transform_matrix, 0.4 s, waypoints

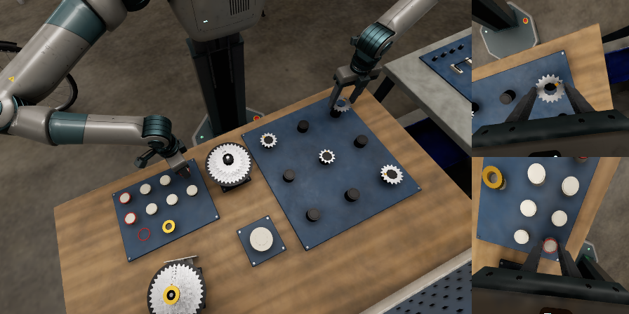R 417 -291 30, 0 0 -100, -97 -26 0, 39. L 387 336 74, 0 0 -100, 8 100 0, 73. Base. Camera 797 -178 799, -42 9 -90, 33 94 -6
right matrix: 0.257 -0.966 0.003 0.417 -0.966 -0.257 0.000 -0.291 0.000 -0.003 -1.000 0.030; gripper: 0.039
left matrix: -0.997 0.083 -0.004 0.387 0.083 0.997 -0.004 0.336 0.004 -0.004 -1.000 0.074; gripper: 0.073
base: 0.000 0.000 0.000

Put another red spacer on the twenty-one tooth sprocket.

right matrix: 0.257 -0.966 0.002 0.419 -0.966 -0.257 0.000 -0.286 0.000 -0.002 -1.000 0.066; gripper: 0.029
left matrix: -0.997 0.083 -0.004 0.387 0.084 0.996 -0.005 0.335 0.004 -0.005 -1.000 0.074; gripper: 0.063
